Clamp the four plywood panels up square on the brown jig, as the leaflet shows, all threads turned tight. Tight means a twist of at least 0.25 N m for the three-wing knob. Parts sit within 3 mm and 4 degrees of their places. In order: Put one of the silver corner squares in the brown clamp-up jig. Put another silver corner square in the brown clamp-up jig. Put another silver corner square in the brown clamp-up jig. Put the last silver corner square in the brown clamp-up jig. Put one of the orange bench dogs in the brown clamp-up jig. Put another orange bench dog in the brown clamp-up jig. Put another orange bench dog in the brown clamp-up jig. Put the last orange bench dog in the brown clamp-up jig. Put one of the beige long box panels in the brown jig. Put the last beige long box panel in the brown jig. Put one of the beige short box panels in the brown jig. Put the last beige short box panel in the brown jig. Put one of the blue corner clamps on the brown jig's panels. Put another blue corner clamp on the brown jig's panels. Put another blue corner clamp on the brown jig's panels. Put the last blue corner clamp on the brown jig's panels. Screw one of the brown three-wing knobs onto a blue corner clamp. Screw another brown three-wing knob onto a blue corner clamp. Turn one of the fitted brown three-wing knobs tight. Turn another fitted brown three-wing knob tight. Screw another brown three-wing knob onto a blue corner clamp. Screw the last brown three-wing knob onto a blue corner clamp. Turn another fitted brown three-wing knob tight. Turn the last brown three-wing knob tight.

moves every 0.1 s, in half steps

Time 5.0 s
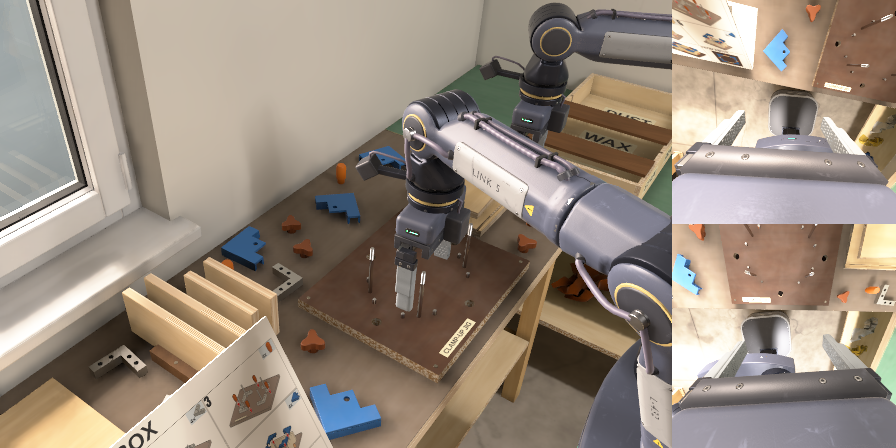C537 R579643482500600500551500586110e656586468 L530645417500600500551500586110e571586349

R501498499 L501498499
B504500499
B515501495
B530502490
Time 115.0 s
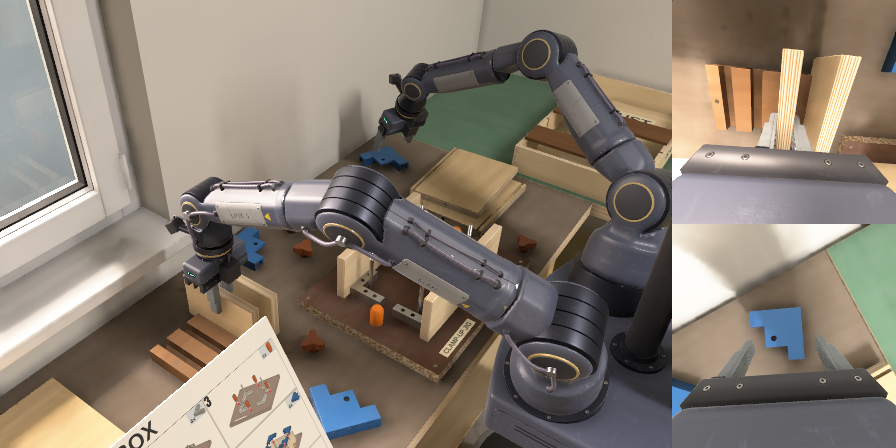C537 R538712623480591536587500549087e606625558 L449710471500600500559500580018e509624428

L503432500
L506416499
L513406499
L523408502
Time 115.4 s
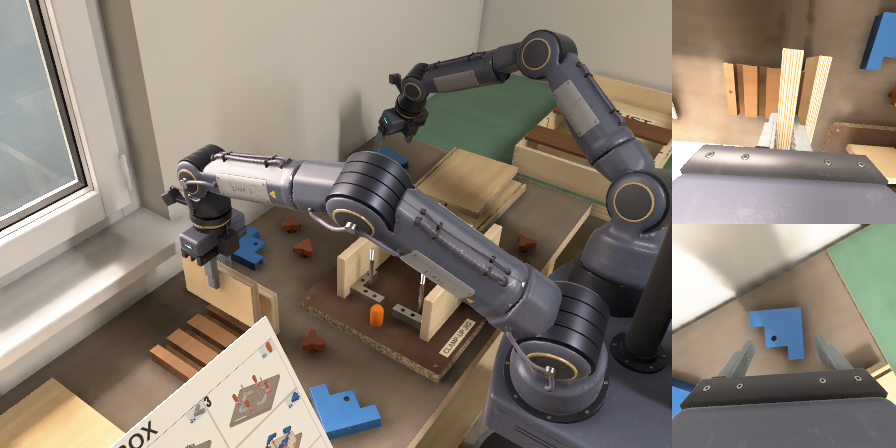C537 R538712623480591536587500549087e606625558 L450693471500600500559500580018e513617427

L538416503
L552420503500502500500
L566434504
L580450506
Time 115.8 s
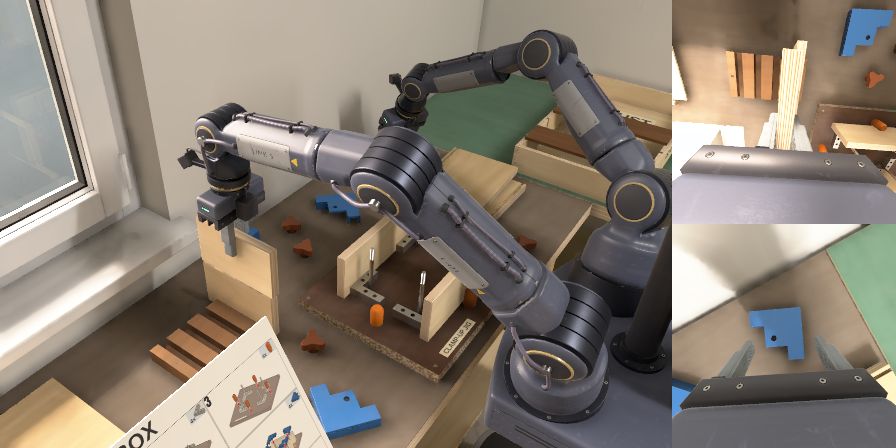C537 R538712623480591536587500549087e606625558 L460677472499600500560500580018e521606423

L590468506
L591482504
L594492507
L591498507
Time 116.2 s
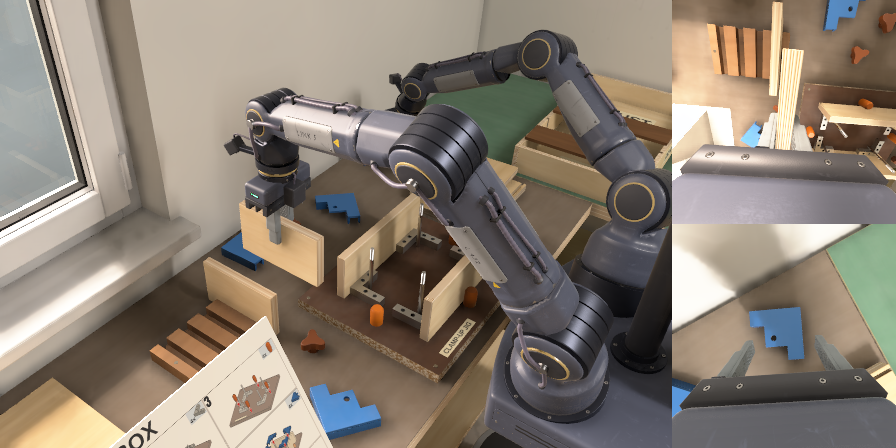C537 R538712623480591536587500549087e606625558 L480672474499600500560500580018e533596417

L594500507
L594500507
L594500507
L591502507
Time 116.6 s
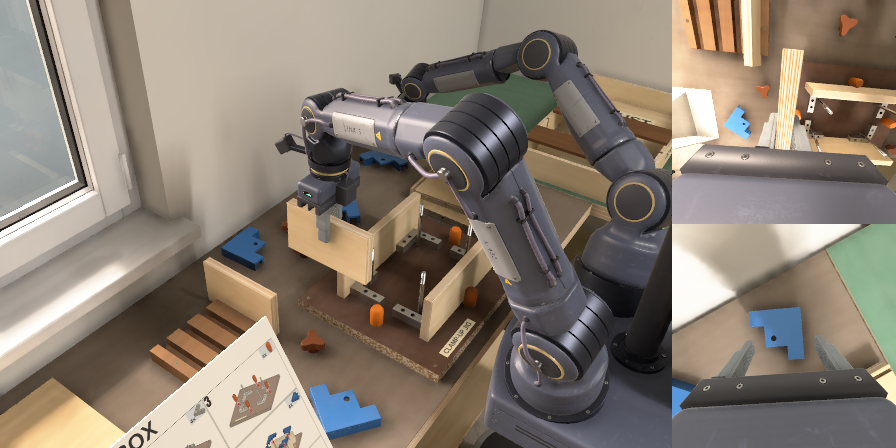C537 R538712623480591536587500549087e606625558 L501673476499600500560500580018e541590412

L593508508
L590512506
L576518504
L559524504
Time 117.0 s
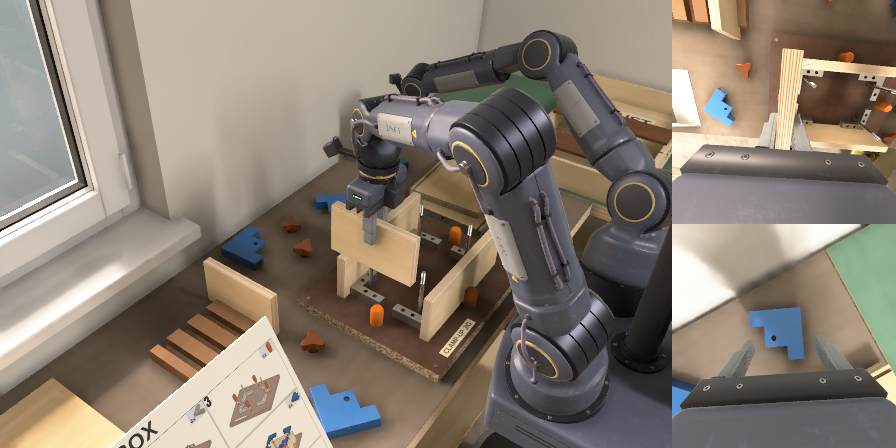C537 R538712623480591536587500549087e606625558 L519676477499600500560500580018e547588410

L536524502
L517520500
L506512499
hold
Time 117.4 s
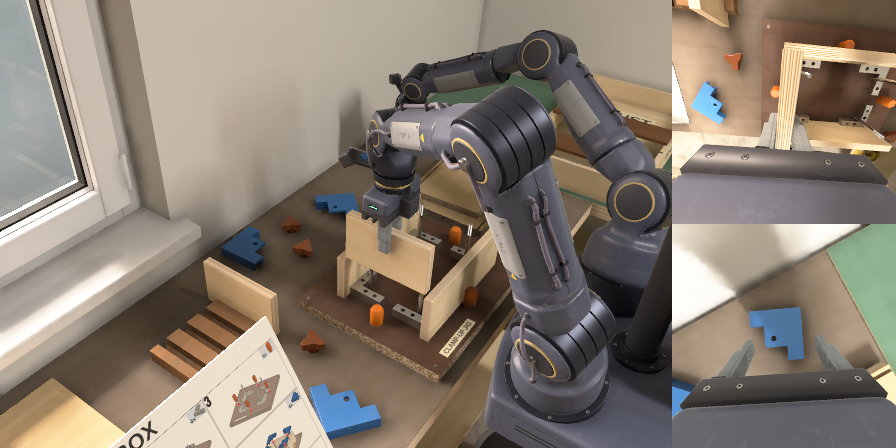C537 R538712623480591536587500549087e605625558 L524681478500600500560500580018e547588411

hold
hold
L501500498
L500504500
L500508500
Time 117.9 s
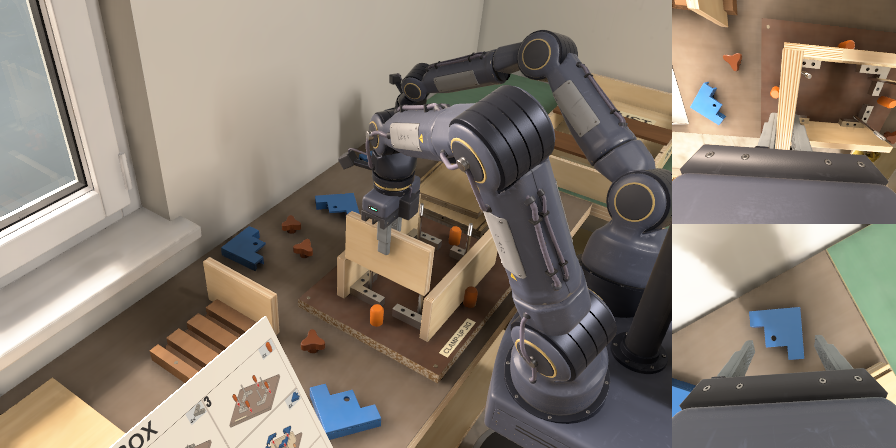C537 R538712623480591536587500549087e606625558 L524682478500600500560500580018e547588411

L500508500
L501508498
L501510498
L501510498
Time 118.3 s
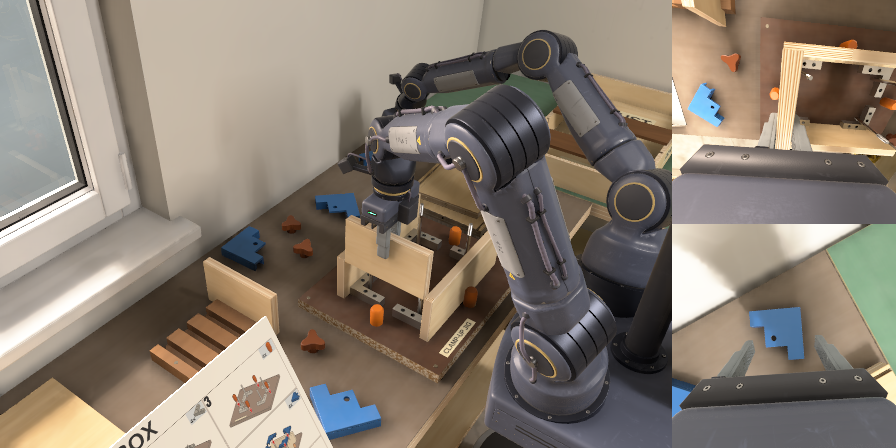C537 R538712623480591536587500549087e606625558 L524684478500600500560500580018e546588412

L501508498
L501508498
L501508498
L501508498
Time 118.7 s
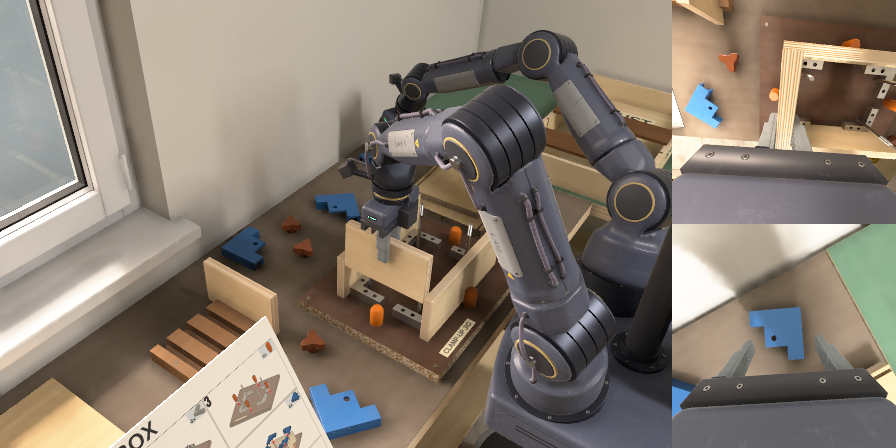C537 R538712623480591536587500549087e606625558 L524686478500600500560500580018e545589413

L501508498
L501508498
L501508498
L501508498
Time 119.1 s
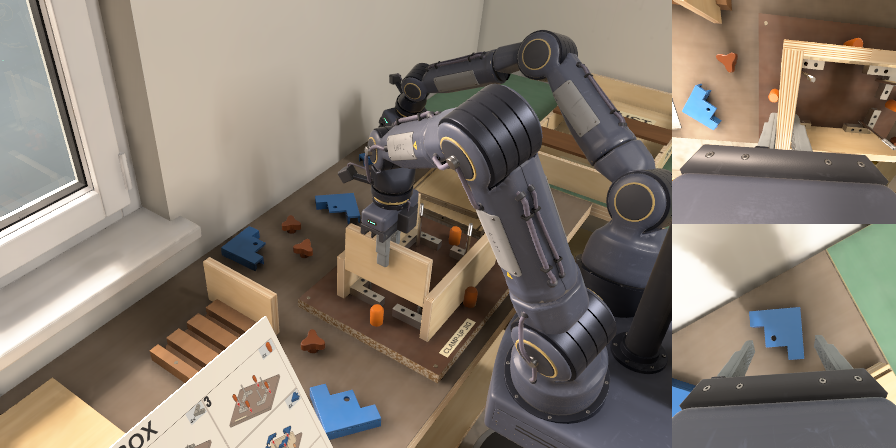C537 R538712623480591536587500549087e606625558 L524689478500600500560500580018e544589414

L501508498e489504502
L501508498
L501510498
L501508498
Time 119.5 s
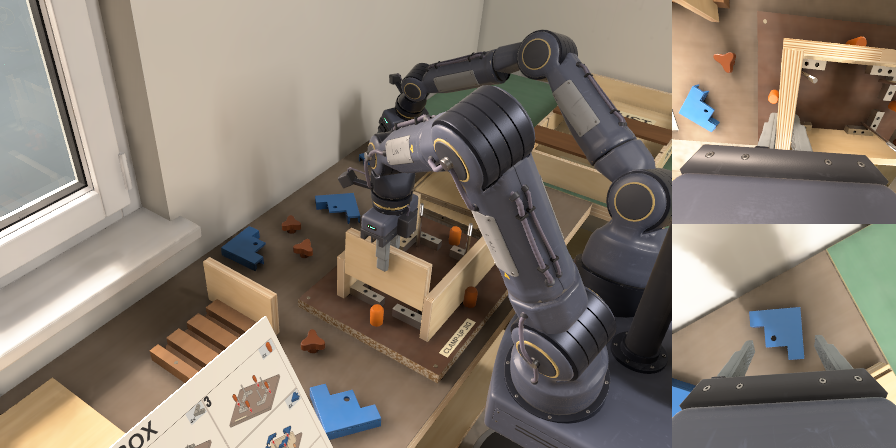C537 R538712623480591536587500549087e605625558 L524691478500600500560500580018e543590415

L501508498
L501508498
L501508498
L501508498
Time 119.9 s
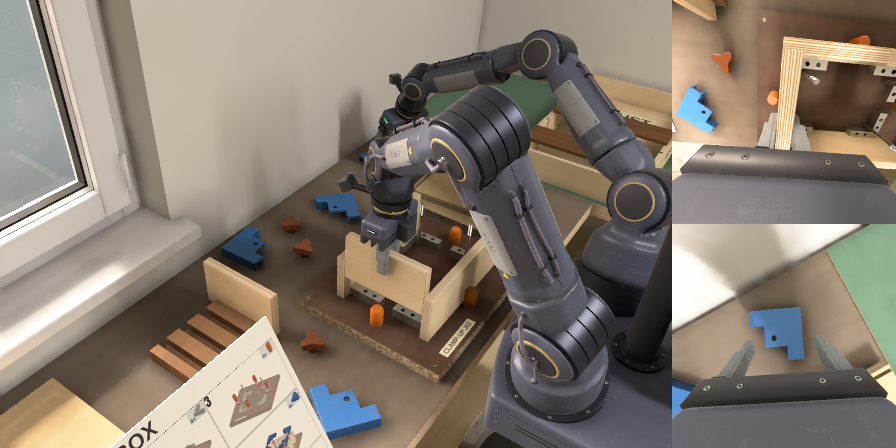C537 R538712623480591536587500549087e605625558 L524694478500600500560500580018e542590416

L501508498
L501508498
L501508498
L501508498
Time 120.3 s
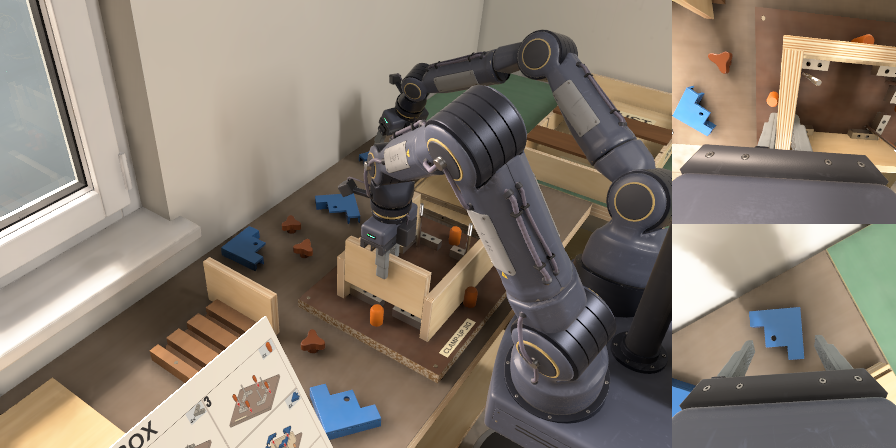C537 R538712623480591536587500549087e605625558 L524696478500600500560500580018e541591417

L501508498
L501510498
L500508497
L500508497
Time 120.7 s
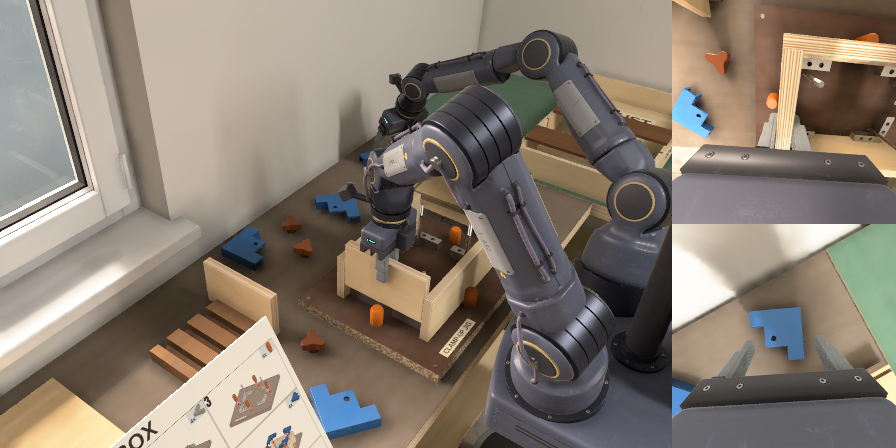C537 R538712623480591536587500549087e605625558 L524698478500600500560500580018e540591418

L501508498
L501508498
L501508498
L500508497
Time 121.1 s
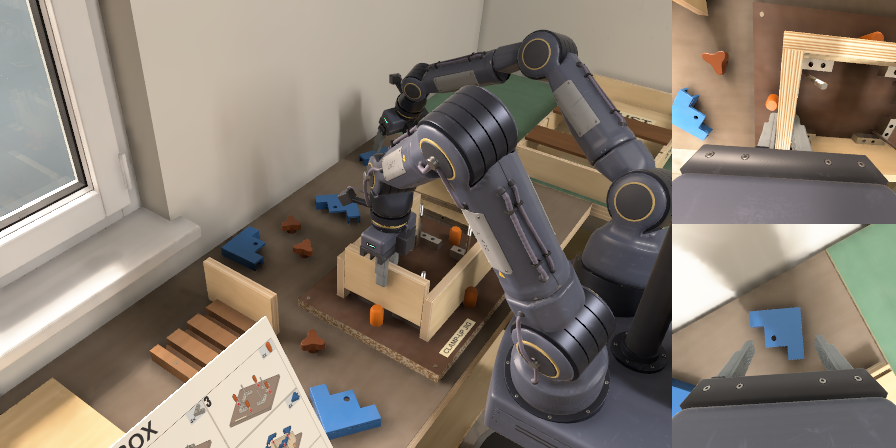C537 R538712623480591536587500549087e605625558 L524701478500600500560500580018e539592419

L500508497
L501508498
L501508498
L501508498
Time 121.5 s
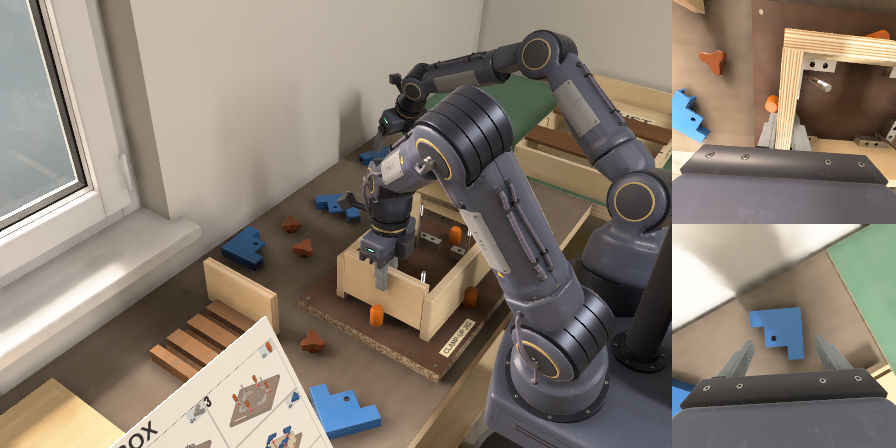C537 R538712623480591536587500549087e605625558 L524703478500600500560500580018e538593420

L501510498
L501510498
L501508498
L501508498
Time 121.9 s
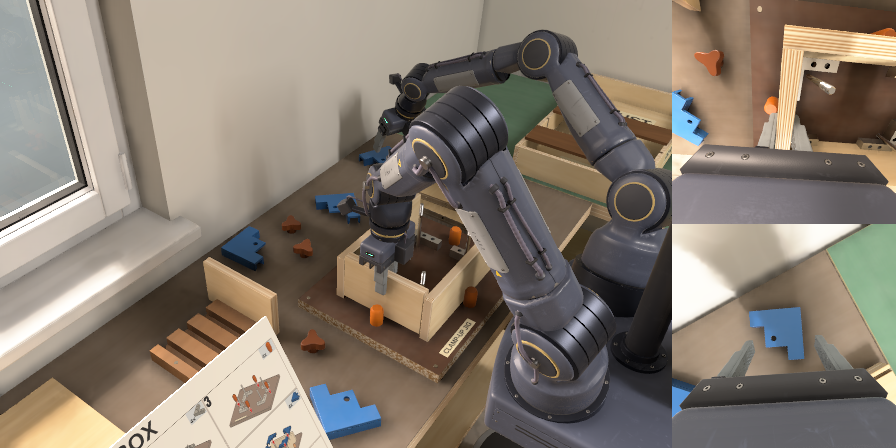C537 R538712623480591536587500549087e605625558 L524706478500600500560500580018e537593422

L501508498
L501508498
L501508498
L501506498
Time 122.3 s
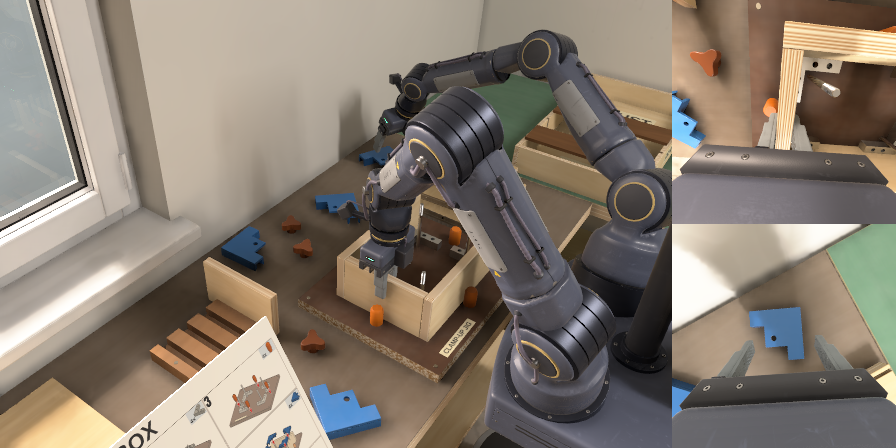C537 R538712623480591536587500549087e605625558 L524708478500600500560500580018e536594423

hold
hold
L501498498
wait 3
L501498498500500500512
hold
hold
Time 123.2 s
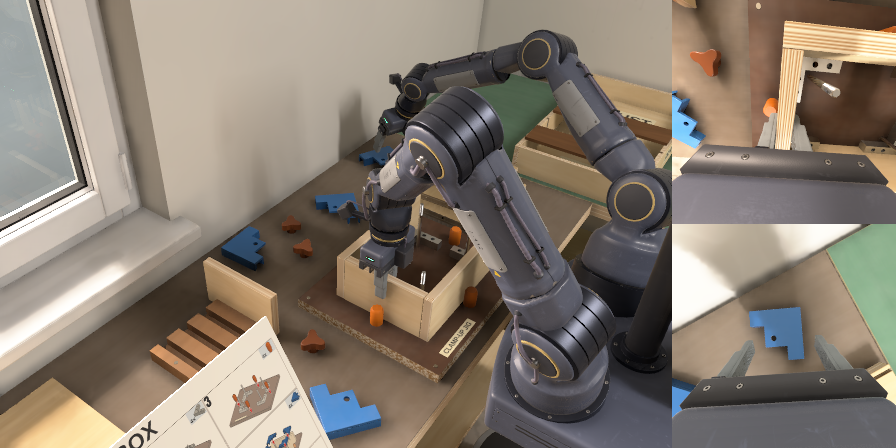C537 R538712623480591536587500549087e605625558 L524708478500600500560500580024e536594423

hold
hold
hold
L501494498
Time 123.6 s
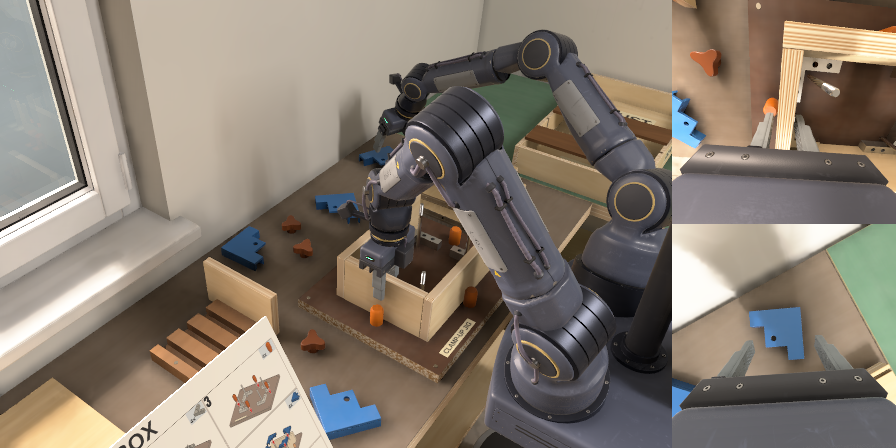C537 R538712623480591536587500549087e605625558 L524708478500600500560500580030e536594423

L501478498
L501456498
L500432497
L487424498
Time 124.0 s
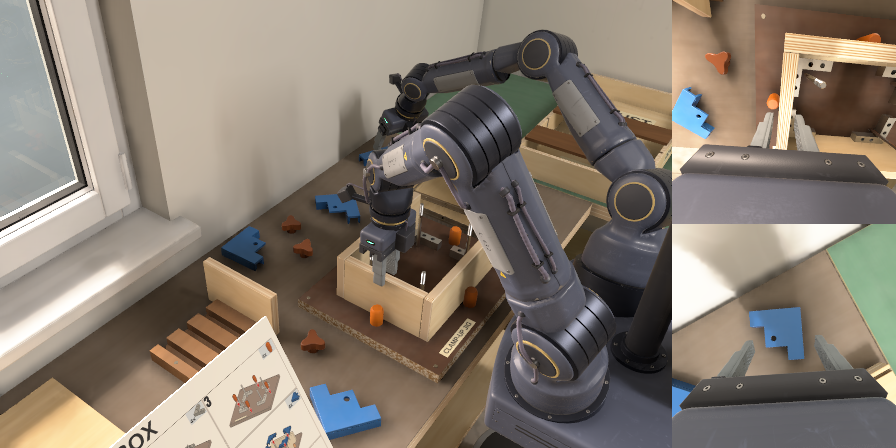C537 R538712623480591536587500549087e605625558 L524696478500600500560500580030e540591418

L460436501
L432458502500500500503
L414480502
L413496501
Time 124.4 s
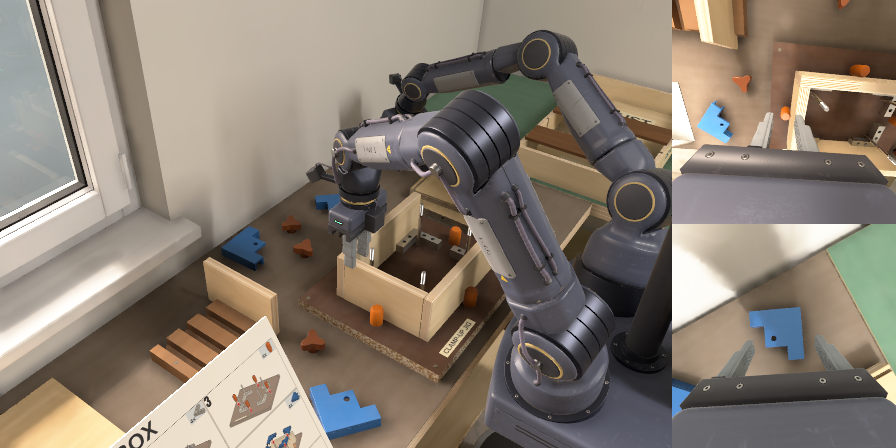C537 R538712623480591536587500549087e605625558 L508689479500600500560500580030e539592416

L412506502
L410508501
L410508501
L410508501
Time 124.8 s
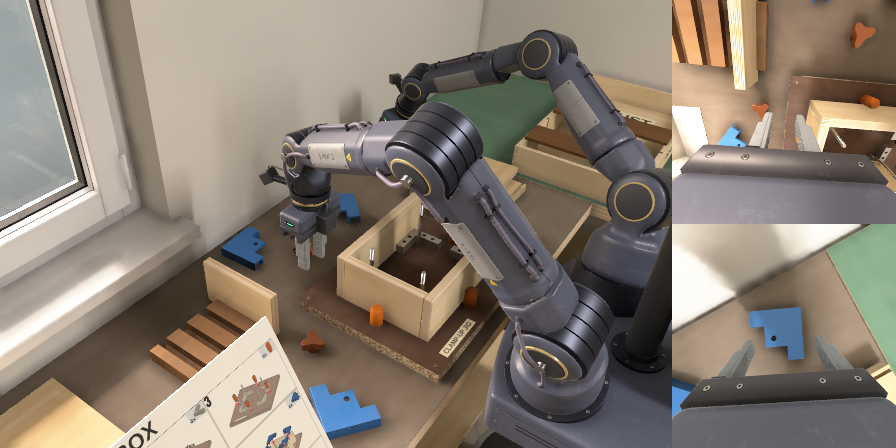C537 R538712623480591536587500549087e606625558 L488691479500600500560500580033e530598421

L412510502502502501500
L412510502
L414508502
L417508502
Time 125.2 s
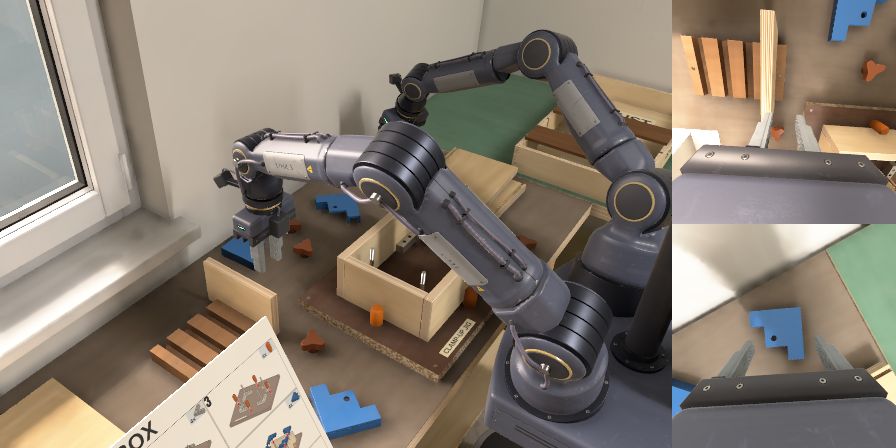C537 R538712623480591536587500549087e606625558 L470693480500600500561500579033e521607426

L429506503
L442504502
L460502501
L478502499
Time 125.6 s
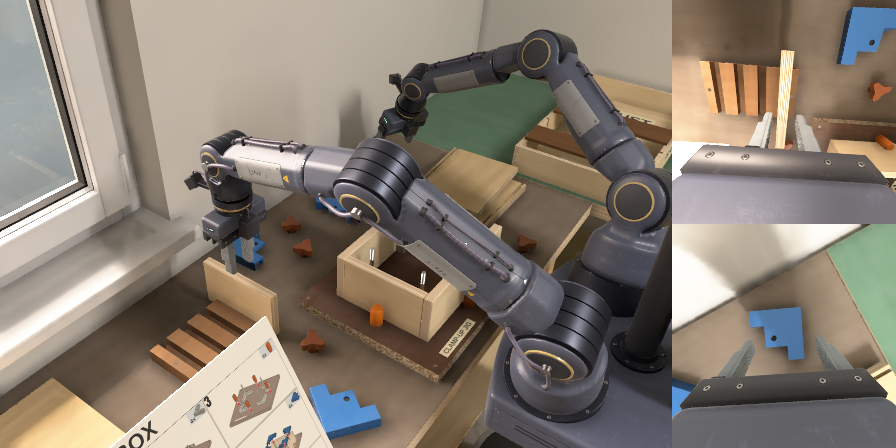C537 R538712623480591536587500549087e606625558 L457694481500600501561500579033e515615430

L491500499
hold
hold
L503514500
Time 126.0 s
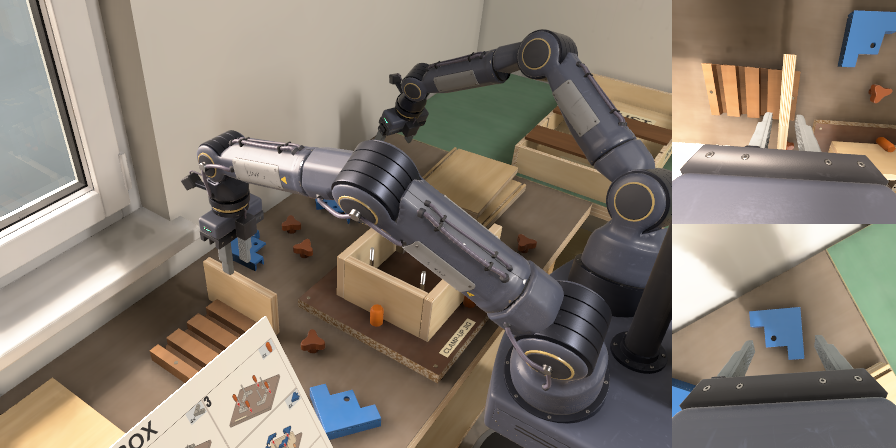C537 R538712623480591536587500549087e606625558 L456694481500600501561500579033e514616431

L502532501500498500500
L502544501
L503548500
L503546500
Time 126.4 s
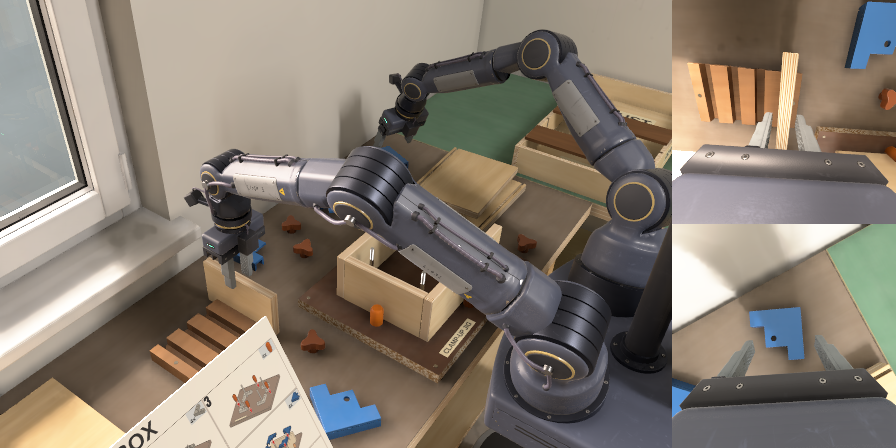C537 R538712623480591536587500549087e606625558 L456703481500600500560500580033e513619432

L501542498
L501532498
L503522500
L503510500
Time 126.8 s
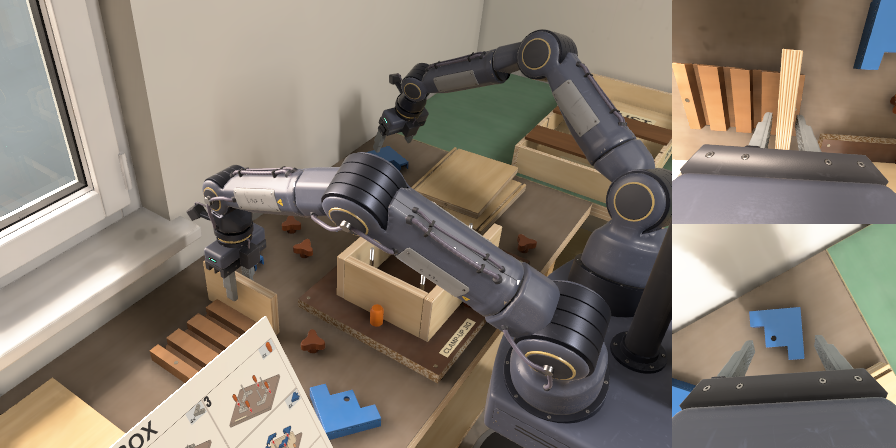C537 R538712623480591536587500549087e606625558 L456711481500600500560500580033e511622433

hold
hold
L501498498500500500474
hold
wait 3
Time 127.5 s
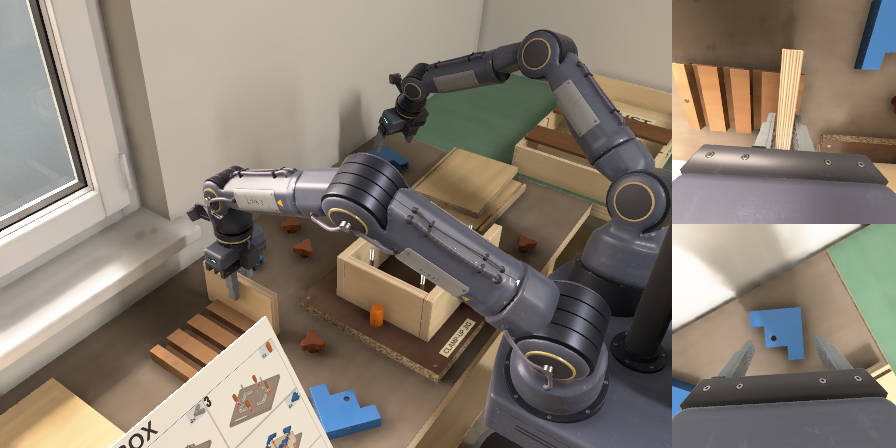C537 R538712623480591536587500549087e606625558 L456711481500600500560500580018e511622433

hold
hold
hold
L501486498
L501466498
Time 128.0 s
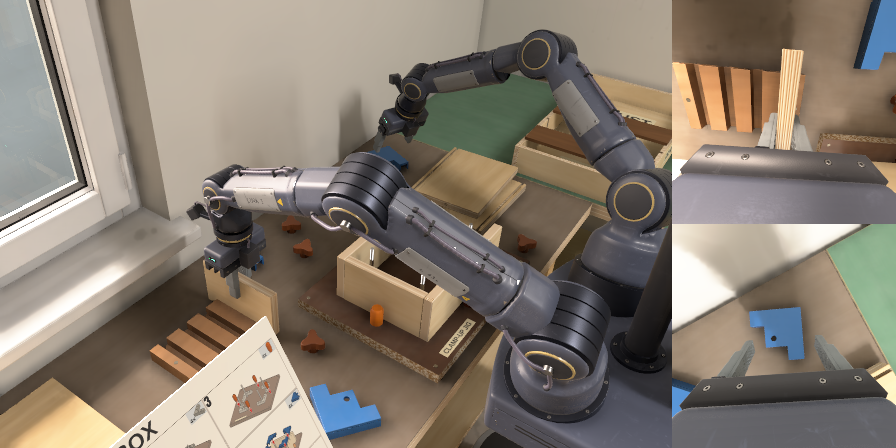C537 R538712623480591536587500549087e606625558 L456711481500600500560500580018e511622433

L504440501
L508418503e513476492
L520408507
L535410513
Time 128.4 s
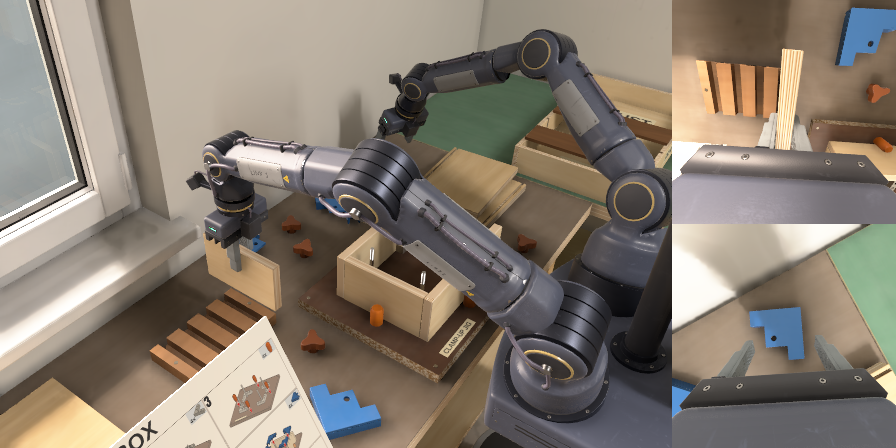C537 R538712623480591536587500549087e606624558 L459692482500600501560500580018e515616431

L553422522
L568436530
L580450533
L583464536
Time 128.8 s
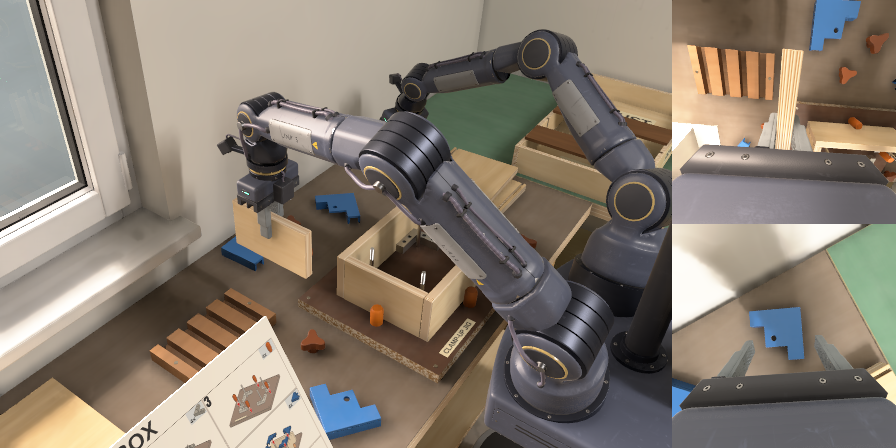C537 R538712623480591536587500549087e606625558 L474680489499600500560500580018e523606430

L586476538
L591482539
L591484539
L591484539
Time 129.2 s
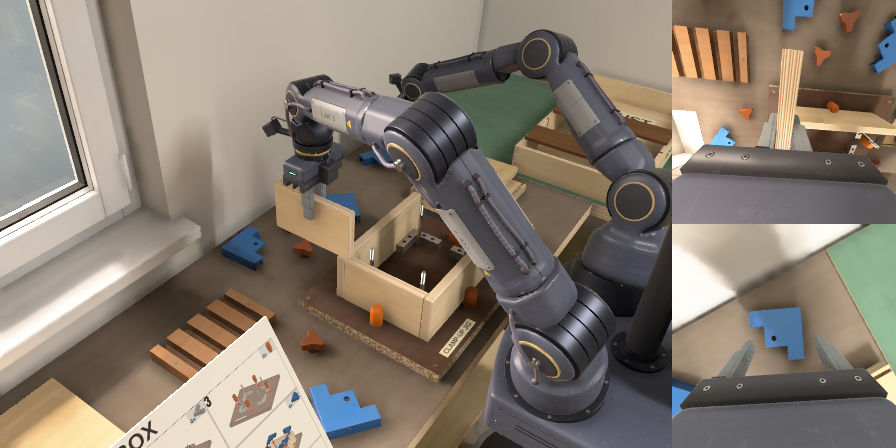C537 R538712623480591536587500549087e606625558 L493676498500600500560500580018e531600431

L591486539
L589486538
L589486538498500499500
L591486539
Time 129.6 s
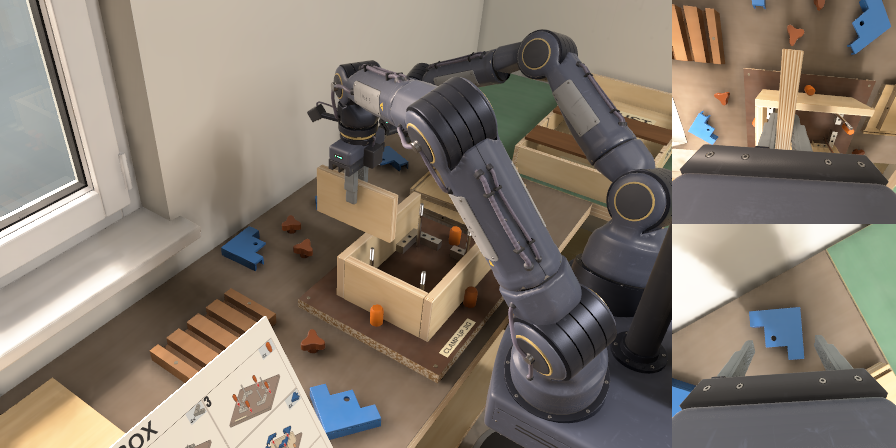C537 R538712623480591536587500549087e605625558 L513674507500600500560500580018e537596434

L591486539500500500500
L589486538e521498523
L591486539e520500527
L589486538
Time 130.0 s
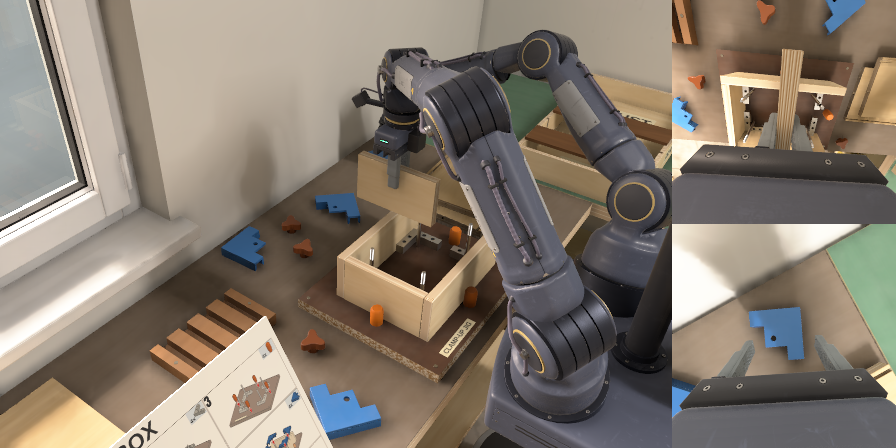C537 R538712623480591536587500549087e606625558 L533671516500600500560501580018e543595439

L587488536
L591492539
L588498539
L589508538
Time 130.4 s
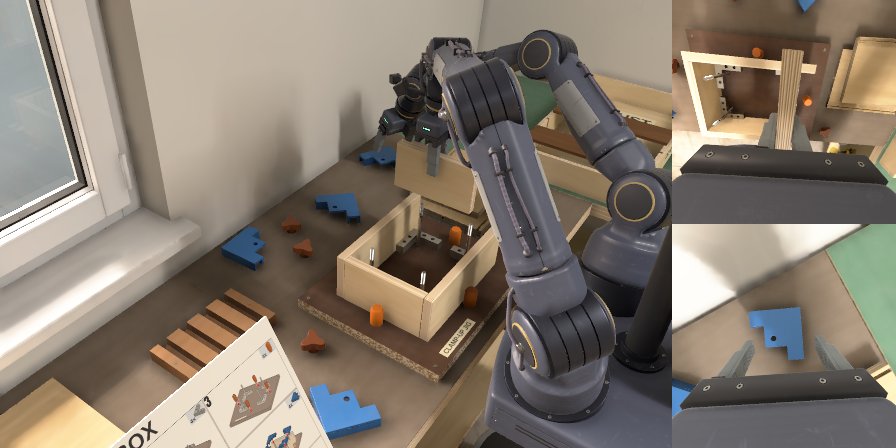C537 R538712623480591536587500549087e606625558 L553671525500600499560501580018e550595447

L576522531
L558536522
L535542513
L515534503
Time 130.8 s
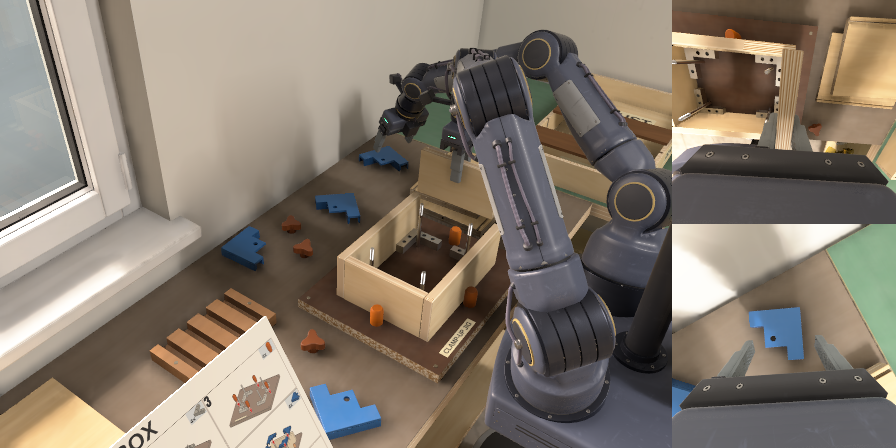C537 R538712623480591536587500549087e605625558 L564679530500600500560500580018e554597455

L504520498
L500506497
L500500497
hold
hold
